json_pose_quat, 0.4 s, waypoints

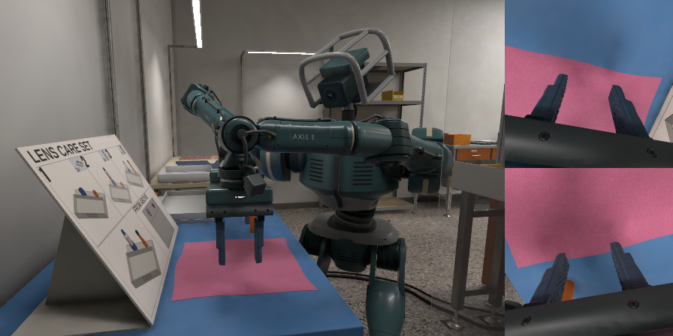R 386 -190 61, 5 4 -100, 56 -83 0, 52. L 564 -70 65, 8 5 -100, 56 -83 0, 52. Base. Camera 998 187 296, -87 -47 -15, -47 88 -1
{"right": {"position": [0.386, -0.190, 0.061], "rotation": [0.012, -0.956, -0.290, -0.032], "gripper": 0.052}, "left": {"position": [0.564, -0.070, 0.065], "rotation": [0.014, -0.955, -0.294, -0.045], "gripper": 0.052}, "base": [0.000, 0.000, 0.000]}

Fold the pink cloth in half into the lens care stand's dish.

{"right": {"position": [0.382, -0.187, 0.011], "rotation": [0.012, -0.954, -0.299, -0.032]}, "left": {"position": [0.555, -0.065, 0.013], "rotation": [0.015, -0.952, -0.302, -0.045]}}
